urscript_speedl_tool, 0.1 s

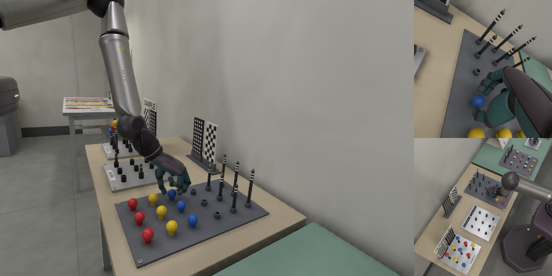R -85 347 590, 0 100 0, 97 0 22, 32, tips 15 24 124, 24 71 125, 6 71 125, -10 40 66, -21 39 59. Base. Camera 1208, 2 27 96, 100 -8 0

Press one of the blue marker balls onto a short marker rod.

speedl(in_tool([0.000, 0.000, 0.000, 0.00, 0.00, 0.00]), a=5)
rq_move(172)
set_thumb([0.000, 0.000, 0.000])
set_index([0.000, 0.000, 0.000])
set_middle([0.000, 0.000, 0.000])
set_ring([0.000, 0.000, 0.000])
set_little([0.000, 0.000, 0.000])
set_base([0.000, 0.000, 0.00])
